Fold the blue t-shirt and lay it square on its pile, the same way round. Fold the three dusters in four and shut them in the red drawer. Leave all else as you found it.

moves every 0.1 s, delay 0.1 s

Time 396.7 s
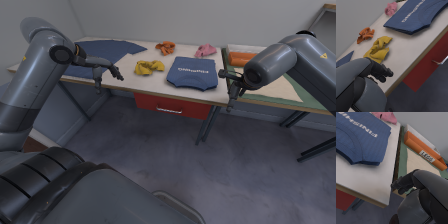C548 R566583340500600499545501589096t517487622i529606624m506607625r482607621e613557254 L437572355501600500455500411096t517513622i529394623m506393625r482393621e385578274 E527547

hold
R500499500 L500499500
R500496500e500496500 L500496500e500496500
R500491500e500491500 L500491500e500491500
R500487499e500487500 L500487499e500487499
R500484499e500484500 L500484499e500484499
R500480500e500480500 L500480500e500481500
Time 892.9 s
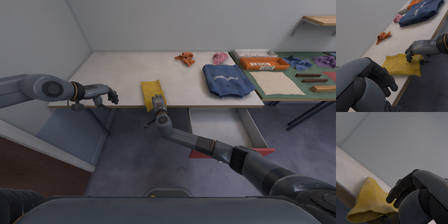C552 R479635370485574566485433572026t517526623i525568625m506569624r486567621e569610279 L433600335505600508451509414026t517475623i525432625m506432624r486432621e375528239 E500552

R501501498t500504500i500495500m500495500
R501501498t501506499i500496499m500498500r500496500
R500502498t502518494i499490497m500496498r500495500
R500502498t503529488i499483494m500492497
R500501498t504531485i499482493m500490496
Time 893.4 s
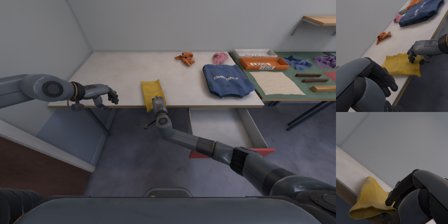C552 R479636369485574566485433572009t518536622i525560624m506562624r486560621e570610278 L433600335505600508451509414026t517475623i525432625m506432624r486432621e375528239 E500552

R501501498t503523488r500498500
R501501498t504523488i499483493m500494498r500498500
R500502498i499482493m500493498r500497500
R500502498t504523488i498481492m500492497
Rt505524487i498480492m500492497r500498500
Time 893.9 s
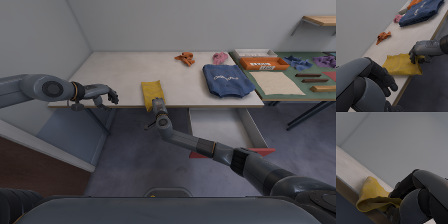C552 R479637368485574566485433572000t517545619i524558624m506557623r487556621e570611278 L433600335505600508451509414026t517475623i525432625m506432624r486432621e375528239 E500552

Rm500492497r500498500
Rt505525487i498479491m500491497r500498500
Rm500491496r500498500
Rt505526486i498478490m500491496
Rr500499500
Rr500499500
hold
R500499500499500499500
R500493502497500499500
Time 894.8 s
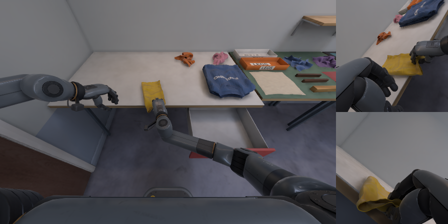C552 R479637368485574566485433572000t517545620i524557624m506556624r487552621e570611277 L433600335505600508451509414026t517475623i525432625m506432624r486432621e375528239 E500552

R500487506494500499500
R500483508493500499500
R500480508493500499500e499492512
R501477508493500498500e499490514
R502475509492500498500e498489514
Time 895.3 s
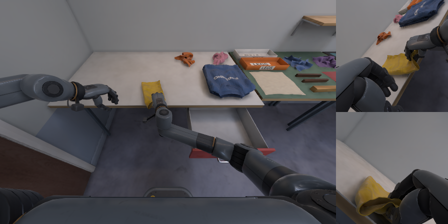C552 R479629371487581557483442579000t517545620i524557624m506556624r487552621e570609281 L433600335505600508451509414026t517475623i525432625m506432624r486432621e375528239 E500552

R502474509492500498500e497488515
R501471510492500498500e496486517
R501471510492500498500t505526485e495485517
R502470509492500499500e494484517
R502471509492501499500m500490496
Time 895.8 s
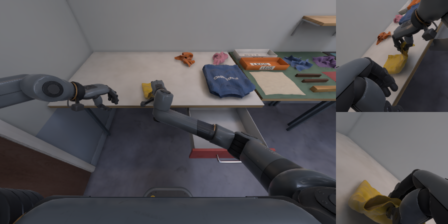C552 R480615376490589544481455587000t516545620i524557624m506556624r487552621e568602289 L433600335505600508451509414026t517475623i525432625m506432624r486432621e375528239 E500552

R502472508493501499500
R502473508494501499500
R502473507494501498500t505527485
R502473507494502498500
R502473506494502499500
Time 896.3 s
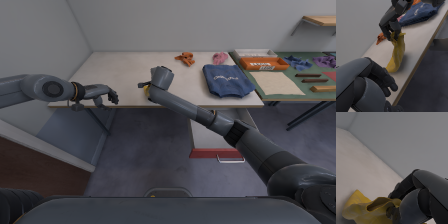C552 R482601380493594533482467593000t516545620i524557625m506556624r487552621e564594297 L433600335504600508451509414026t517475623i525432625m506432624r486432621e375528239 E500552

R502474505494501499500i498477490m500490495r500499500
R502474504494501499500
R502474503494502499500e493481512
R503475502495502499500
R505475501496502499500
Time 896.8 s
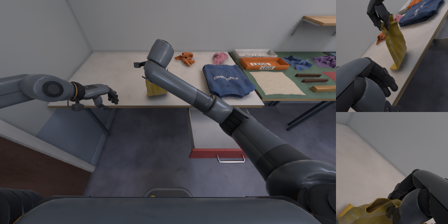C552 R483586382496597522484478596000t516545620i524557625m506556624r487551621e559584303 L433600335504600508451509414026t517475623i525432625m506432624r486432621e375528239 E500552

R506475500496502499500
R507477500495502500500
R507479499495502500500
R507481498496503499500
R507483496497503499500
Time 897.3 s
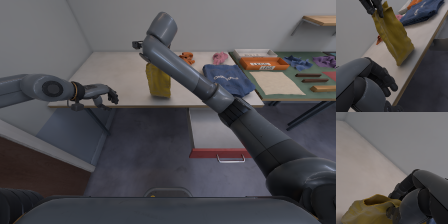C552 R487573381498599513489487598000t516545620i524557625m506556624r487551621e556575308 L433600335504600508451509414026t517475623i525432625m506432624r486432621e375528239 E500552

R507485493498502500500
R508485490498502500500
R508487488498502500500
R507490488498502499500
R505494493
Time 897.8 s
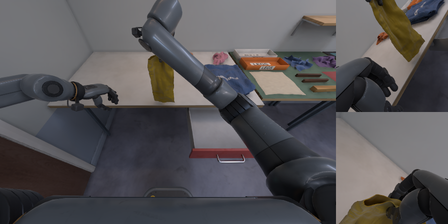C552 R490567377498599510492490599000t516545620i524557625m506556624r487551621e556573308 L433600335505600508451509414026t517475623i525432625m506432624r486432621e375528239 E500552

R502497497499501500500
R500500500
hold
R500500500
hold
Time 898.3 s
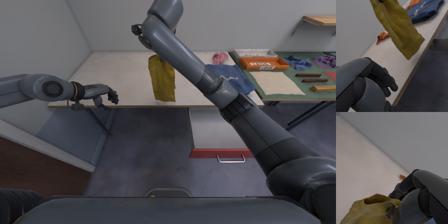C552 R491566375499600509493491599000t516545620i524557625m506556624r487551621e556573308 L433600335505600508451509414026t517475623i525432625m506432624r486432621e375528239 E500552

hold
hold
hold
hold
hold
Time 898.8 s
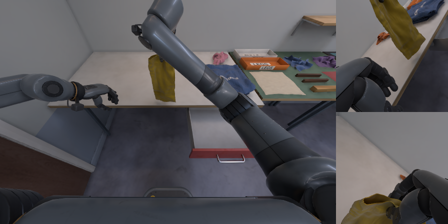C552 R491566375499600509493491599000t516545620i524557625m506556624r487551621e556573308 L433600335505600508451509414026t517475623i525432625m506432624r486432621e375528239 E500552

hold
hold
hold
hold
hold
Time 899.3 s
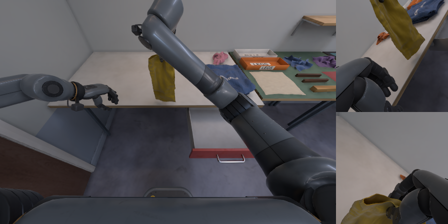C552 R491566375499600509493491599000t516545620i524557625m506556624r487551621e556573308 L433600335505600508451509414026t517475623i525432625m506432624r486432621e375528239 E500552

hold
hold
hold
hold
R510500492501500500500
R520500484502500500500
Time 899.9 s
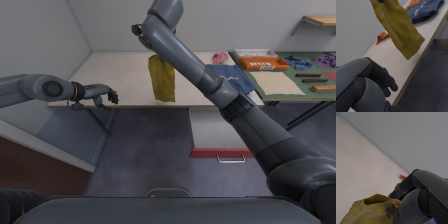C552 R491566375499600509493491599000t516545620i524557625m506556624r487551621e556573308 L433600335505600508451509414026t517475623i525432625m506432624r486432621e376528239 E500552

R527500481503500500500
R528500481e525513491
R529501482502500500500
R530501483502500500500
R532501483502500500500
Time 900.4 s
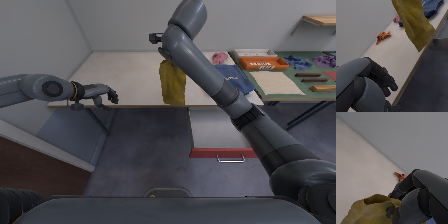C552 R506566366498599514493486599000t516545620i524557625m506556624r487551621e568581304 L433600335505600508451509414026t517475623i525432625m506432624r486432621e375528239 E500552

R534501483
R536502482501500500500
R538502482
R541503482
R543504482500500499500
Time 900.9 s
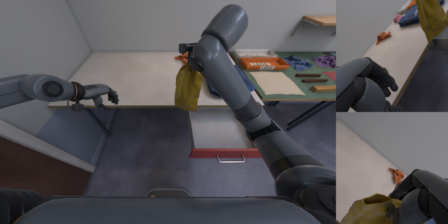C552 R525567356498599516493483598000t516545620i524557625m506556624r487551621e581589295 L433600335505600508451509414026t517475623i525432625m506432624r486432621e375528239 E500552

R545504483
R546504484
R545505485500501500500
R543505487
R543505490500500499500
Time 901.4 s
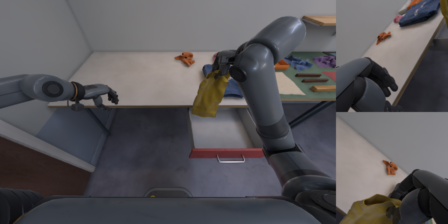C552 R549570348498599517494483598000t516545620i524557625m506556624r487551621e594596280 L433600335505600508451509414026t517475623i525432625m506432624r486432621e375528239 E500552

R542506492499500499500
R543507494498500499500
R543508496498500499500
R542508498498500500500
R540509500498500500500
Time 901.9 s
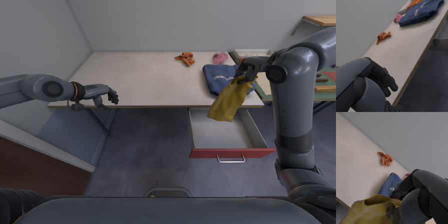C552 R573573344499599515493485599000t516545620i524557625m506556624r487551621e600601267 L433600335505600508451509414026t517475623i525432625m506432624r486432621e375528239 E500552

R538510501
R536511502498501499500
R534513503497501499500
R533515504
R532518505498500500500
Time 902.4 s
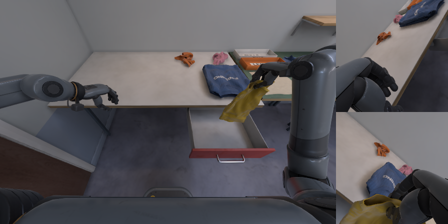C552 R593580346499599511493489599000t516545620i524557625m506556624r487551621e603602260 L433600335505600508451509414026t517475623i525432625m506432624r486432621e375528239 E500552

R529519506498500500500
R525519507498500499500
R519518508498500499500
R513517509498500500500
R510516509498500500500
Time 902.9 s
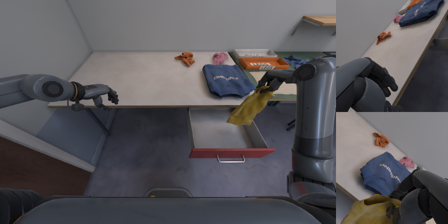C552 R606591350499600507493493600000t516545620i524557625m506556624r487551621e604603256 L433600335504600508451509414026t517475623i525432625m506432624r486432621e375528239 E500552

R507515508
R506514508499500499500
R505514508498500499500
R503512507
R501507504
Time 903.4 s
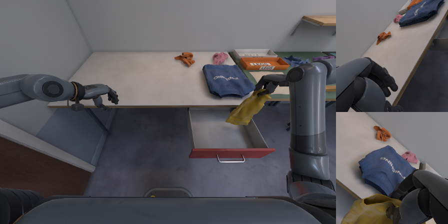C552 R610598354500600504493496600000t516545620i524557625m506556624r487551621e604603256 L433600335504600508451509414026t517475623i525432625m506432624r486432621e375528239 E500552

hold
hold
hold
R500500500
hold
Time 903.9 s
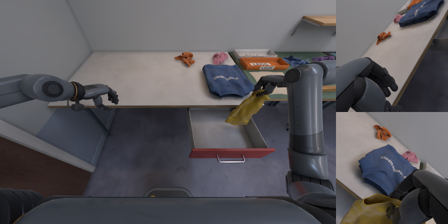C552 R610599354500600504493496600000t516545620i524557625m506556624r487551621e603603257 L433600335504600508451509414026t517475623i525432625m506432624r486432621e375528239 E500552

hold
hold
hold
hold
hold
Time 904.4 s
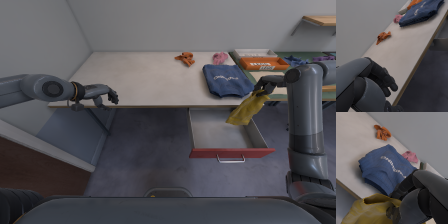C552 R610599354500600504493496600000t516545620i524557625m506556624r487551621e603603256 L433600335504600508451509414026t517475623i525432625m506432624r486432621e375528239 E500552

hold
hold
hold
hold
hold
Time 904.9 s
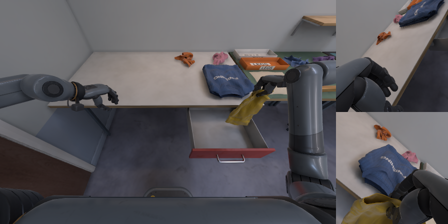C552 R610599354500600504493496600000t516545620i524557625m506556624r487551621e603603256 L433600335504600508451509414026t517475623i525432625m506432624r486432621e375528239 E500552

hold
hold
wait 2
R496508501499500500500
R493515502
R494518502499499500500
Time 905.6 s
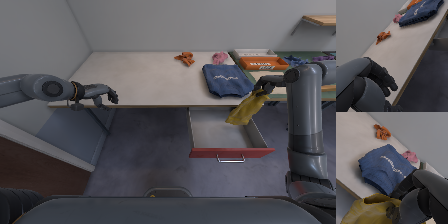C552 R609600354500600503493497600000t516545620i524557625m506556624r487551621e603603256 L433600335504600508451509414026t517475623i525432625m506432624r486432621e375528239 E500552

R495517501499499500500
R497515496499499500500
R498514490
R499513483499500500500
R499512477
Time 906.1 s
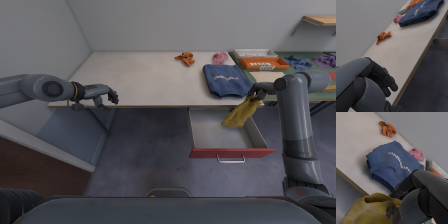C552 R607609353500600502491498600000t516545620i524557625m506556624r487551621e601606252 L433600335504600508451509414026t517475623i525432625m506432624r486432621e375528239 E500552

R499513475499500500500
R499514475499500500500
R499515477
R499515478
R500516479
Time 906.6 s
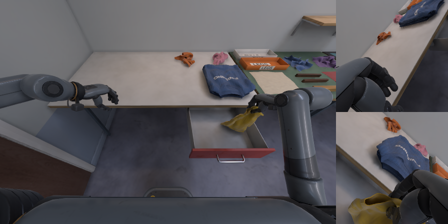C552 R606617339500600501491499600000t516545620i524557625m506556624r487551621e598611236 L433600335505600508451509414026t517475623i525432625m506432624r486432621e375528239 E500552

R500517478
R500517479
R500517480499500500500
R500518480
R500519481
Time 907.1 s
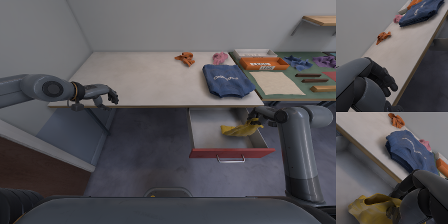C552 R606625329500600500491500600000t516545620i524557625m506556624r487551621e594613226 L433600335505600508451509414026t517475623i525432625m506432624r486432621e375528239 E500552

R500519482
R501519482
R501520482
R500518484
R500511491
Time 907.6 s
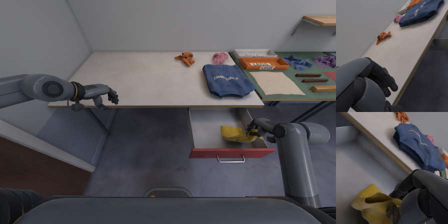C552 R607637318500600500492500600000t516545620i524557625m506556624r487551621e587614212 L433600335505600508451509414026t517475623i525432625m506432624r486432621e375528239 E500552

R500504497
hold
hold
hold
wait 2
R500499501
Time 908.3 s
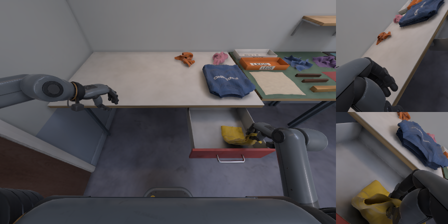C552 R606639316500600500491500600000t516545620i524557625m506556624r487551621e586614211 L433600335504600508451509414026t517475623i525432625m506432624r486432621e375528239 E500552

hold
hold
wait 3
R500503507
R500506514498501500500
R501508518
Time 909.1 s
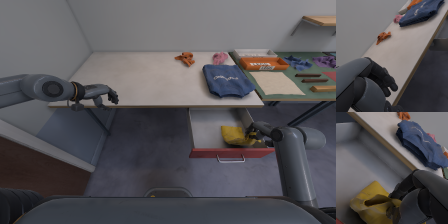C552 R606640319499600499492501600000t516545620i524557625m506556624r487551621e587614212 L433600335505600508451509414026t517475623i525432625m506432624r486432621e375528239 E500552

R501510520498501499500
R501511522498502499500
R501512523498503500500
R501514523498502500500
R500516523498502500500
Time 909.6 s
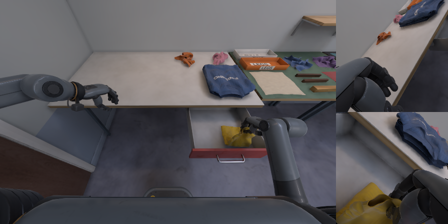C552 R607646330500600495495505600000t516545620i524557625m506556624r487551621e590616223 L433600335504600508451509414026t517475623i525432625m506432624r486432621e375528239 E500552

R501518522498502500500
R501520521498502500500
R501520519498501500500
R501520517498501499500
R501519514499501499500
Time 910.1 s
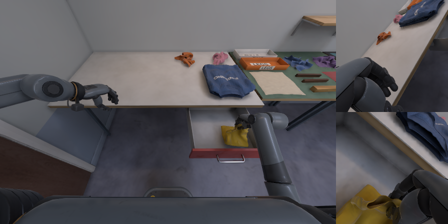C552 R607656341500599490498510599000t516545620i524557625m506556624r487551621e590616235 L433600335504600508451509414026t517475623i525432625m506432624r486432621e375528239 E500552

R501518511500501500500
R500516509500501500500
R500515508499501500500
R500514506
R500513504
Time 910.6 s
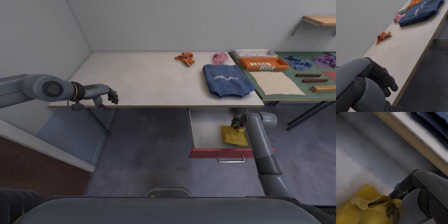C552 R608666347500599488500512599000t516545620i524557625m506556624r487551621e588617242 L433600335504600508451509414026t517475623i525432625m506432624r486432621e375528239 E500552

R500508502
hold
hold
R500499503501501500500
R500499506502501500500t504516492i499486493m500496497r500505500
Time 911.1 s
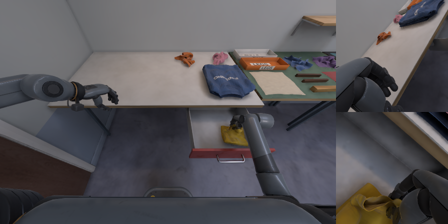C552 R608668347500599488500512599000t516545620i524557625m506556624r487551621e588617243 L433600335504600508451509414026t517475623i525432625m506432624r486432621e375528239 E500552

R500499507503500500500t501494501i500502499m500507500r499515501
R500499506503500500500t501478503i501513499m500514500r498518500
R500499506504500500500t501474504i501515500m500515501r499512499
R500499506504500500500r499509499
R500500506506500500500t500493500m500504500
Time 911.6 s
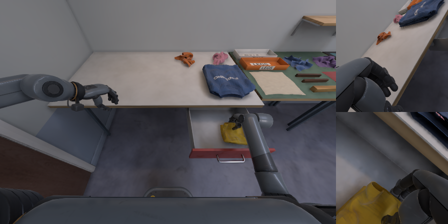C552 R608668351499600495500505600033t517522624i526571624m506572625r485569621e587617244 L433600335504600508451509414026t517475623i525432625m506432624r486432621e375528239 E500552

R500499506508500500500i500501500r500503500
R500499505509500500500
R500499505509500500500
R500499505508500499500
R500498506507500499500
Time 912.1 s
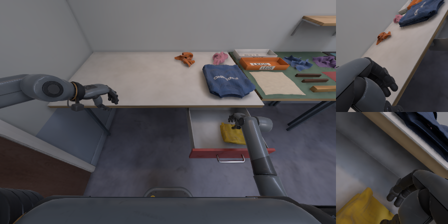C552 R608667355499600509500491600035t517521623i526573624m506572624r485572621e586618242 L433600335504600508451509414026t517475623i525432625m506432624r486432621e375528239 E500552

R500498506506500500500
R500497504505500500500
R500491500504500500500
R499485497503500500500
R499480495503500500500
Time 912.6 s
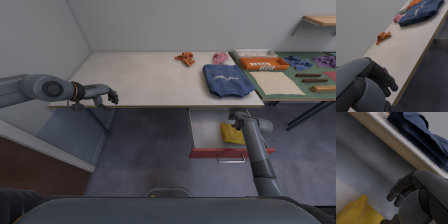C552 R607664357500598518500482598035t517521623i526573624m506572624r485572621e584619240 L433600335504600508451509414026t517475623i525432625m506432624r486432621e375528239 E500552

R498476493
R498474491501500500500e499500490
R497473490
R496472488
R496471486
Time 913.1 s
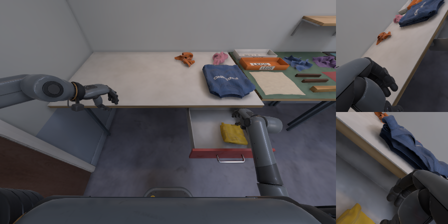C552 R606651352500598521500479598035t517521623i526573624m506573624r485572621e584619234 L433600335505600508451509414026t517475623i525432625m506432624r486432621e375528239 E500552

R495469483
R494467481
R492465480
R492466480
R495479487
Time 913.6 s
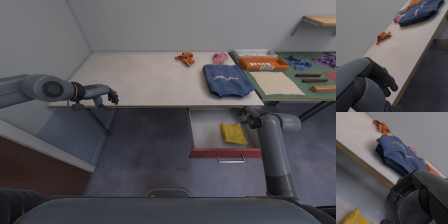C552 R603633343500598521500479598035t517521623i526573624m506573624r485572621e586618227 L433600335504600508451509414026t517475623i525432625m506432624r486432621e375528239 E500552

hold
hold
R501500501
hold
hold
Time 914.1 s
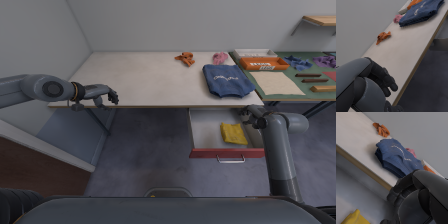C552 R602629340500598521500479598035t517521623i526573624m506573624r485572621e587617225 L433600335504600508451509414026t517475623i525432625m506432624r486432621e375528239 E500552

R493485504501497500500
R486470508503495500500
R483463509503494500500
R482463509503494500500
R482463509503493501500
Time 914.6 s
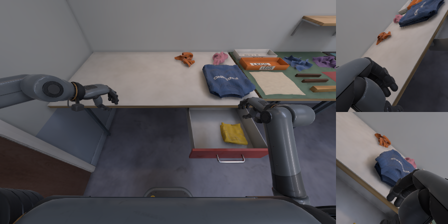C552 R596617344498597524493476597035t517521623i526573624m506573624r485572621e590616229 L433600335504600508451509414026t517475623i525432625m506432624r486432621e375528239 E500552

R484466509503494501500e507497521
R491479506
R497493502501499500500
hold
hold
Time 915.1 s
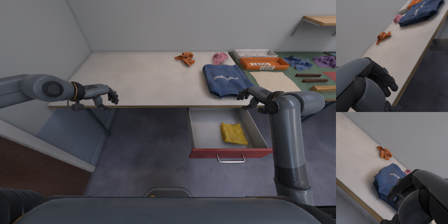C552 R591606347496596528487472595035t517521623i526573624m506573624r485572621e593615236 L433600335505600508451509414026t517475623i525432625m506432624r486432621e375528239 E500552

hold
hold
R500498500 L500498500
R500491500e500491501 L500491500e500491500
R500482500e500482500 L500483500e500482500
R500476500e500477501 L500476500e500478500
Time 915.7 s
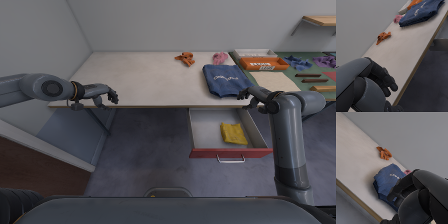C552 R591605347496596527487472595035t517521623i526573624m506573624r485572621e593615237 L433599335504600508451509414026t517475623i525432625m506432624r486432621e375528239 E500552

R500475499e501478502 L500474499e500478499
R500476500e501479502 L500476500e500479499
R500479500e501480501 L500481500e500480500
R500485500e499481498 L500484500e500481502
R500493500e498487497 L500493499e500486502
